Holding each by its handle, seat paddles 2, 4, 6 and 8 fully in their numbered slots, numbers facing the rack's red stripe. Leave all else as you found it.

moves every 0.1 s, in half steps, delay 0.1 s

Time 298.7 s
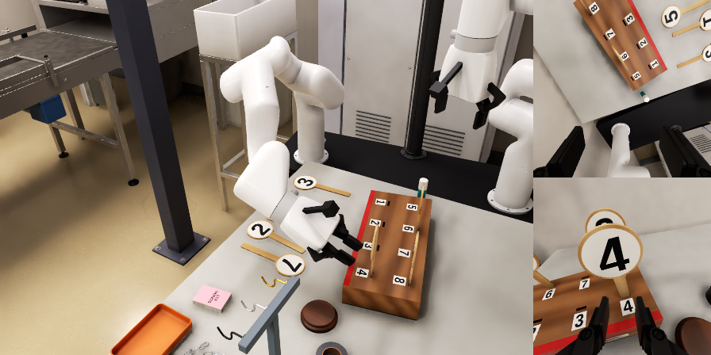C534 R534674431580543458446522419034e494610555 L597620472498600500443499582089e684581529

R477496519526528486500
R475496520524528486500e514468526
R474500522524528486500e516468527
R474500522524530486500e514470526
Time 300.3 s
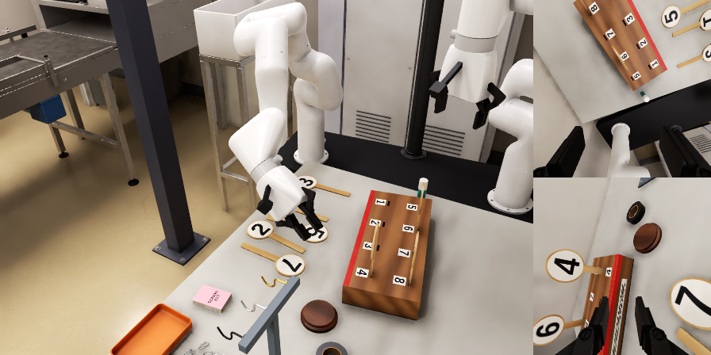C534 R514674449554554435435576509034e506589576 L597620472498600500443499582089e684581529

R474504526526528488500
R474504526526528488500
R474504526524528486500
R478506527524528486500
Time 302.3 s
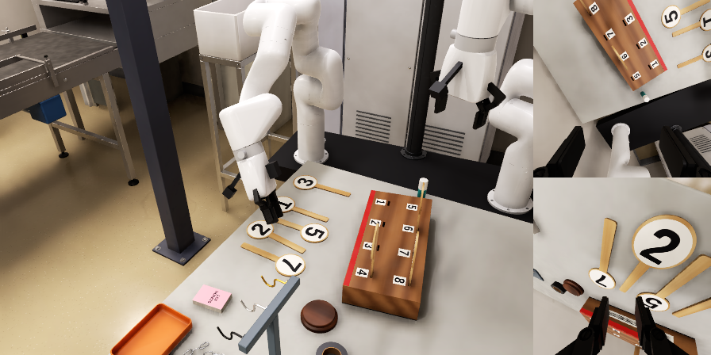C534 R493682473530585457533533589034e515584584 L597620472498600500443499582089e684581529

R495514507524528486500
R497516506524528486500
R499516506522526487500
R500510502520520489500
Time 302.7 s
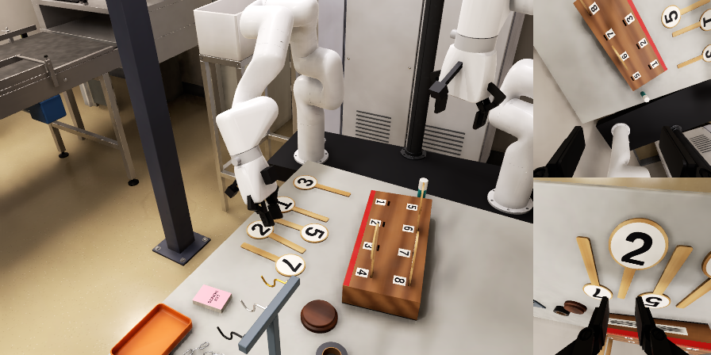C534 R491685475531589466554513583034e513585582 L597620472498600500443499582089e684581529

R502510500515514492500
R500506500509510495500
R502504500505506497500
hold
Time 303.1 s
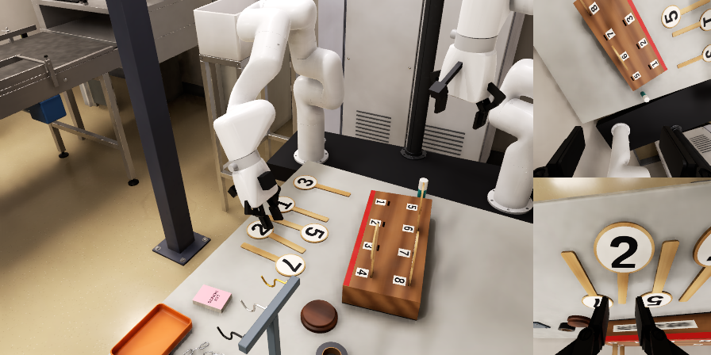C534 R492687476533590472563501577034e512586579 L597620472498600500443499582089e684581529

hold
hold
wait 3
R502512498
R504524499
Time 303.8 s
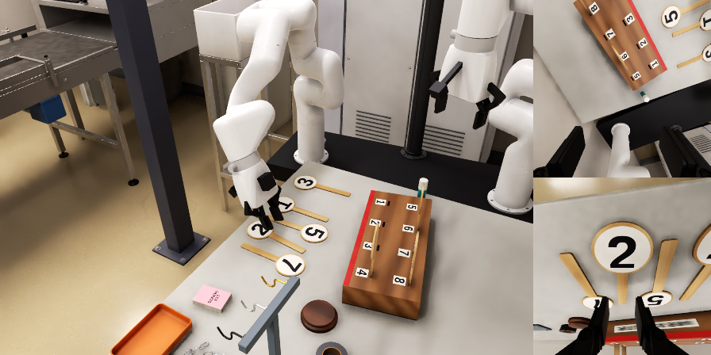C534 R492687475533590472564500577034e511586579 L597620472498600500443499582089e684581529

R507536497
R505534495
R507532495
R506526499
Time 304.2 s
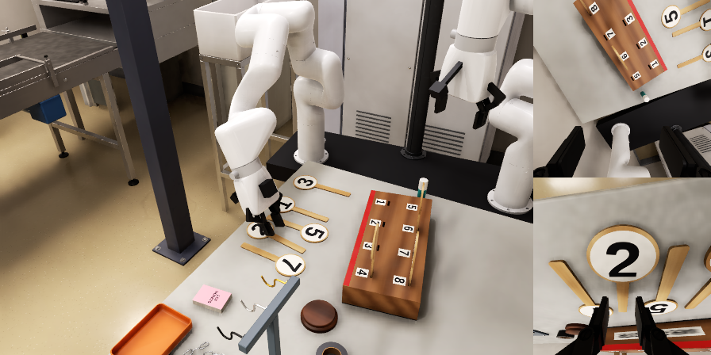C534 R492693475534590472564500577034e510588576 L597620472498600500443499582089e684581529

R504516499
R502512498
hold
R500502500
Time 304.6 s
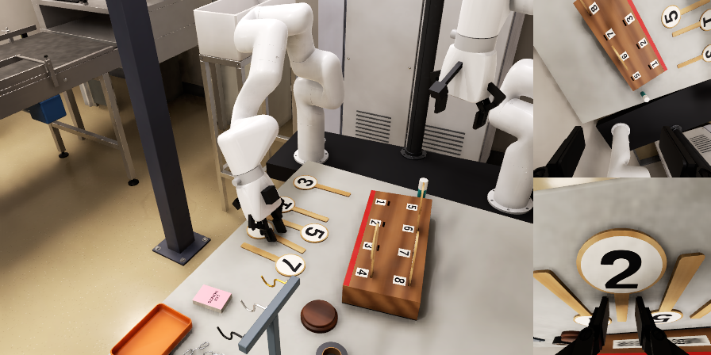C534 R493697474534590472564500577034e509589575 L597620472498600500443499582089e684581529

R500502500500500500490
R500502500500500500490
R500502500500500500490
R500502500500500500475
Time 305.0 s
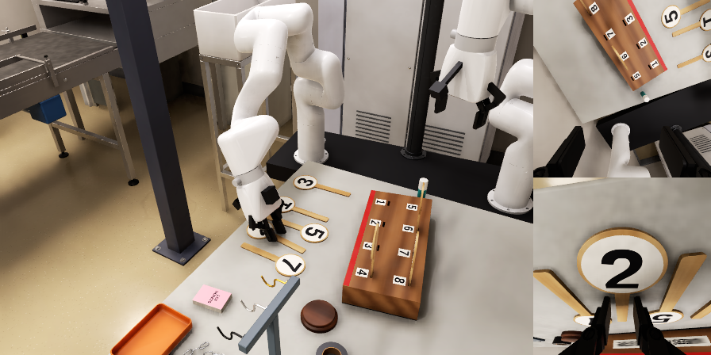C534 R493697474533590472564500577030e509589575 L597620472498600500443499582089e684581529

hold
hold
hold
R500496500
R500486500
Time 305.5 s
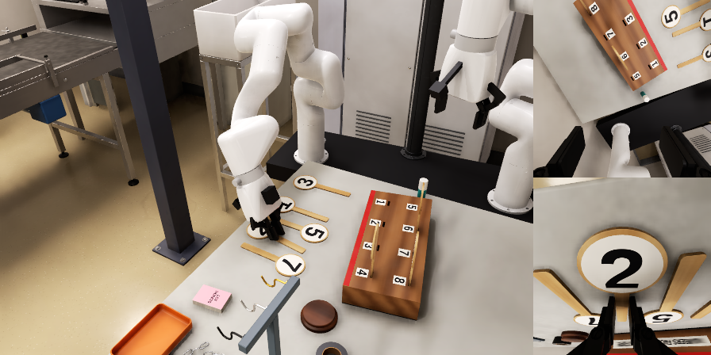C534 R493697474533590472564500577017e509589575 L597620472498600500443499582089e684581529

R500468500
R498456500
R498458500
R500468500
